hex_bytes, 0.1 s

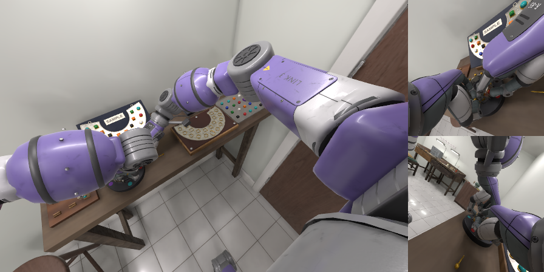R -206 486 279, -23 93 -28, -61 -36 -70, 0, tips 32 78 94, 29 111 121, 5 40 64, -10 38 59. L -243 474 208, -4 99 -13, 95 0 -31, 0, tips 18 -36 107, 19 -56 108, 6 -43 74, -10 -40 66. Base. Head -34 52. Camera 510, 0 78 62, 100 0 0

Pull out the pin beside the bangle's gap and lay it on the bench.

800800800800800800FFF800800800800800800800800800800800800800800800800800800FFF8057EC7F58017FB7F4800800800800800800800800800800800
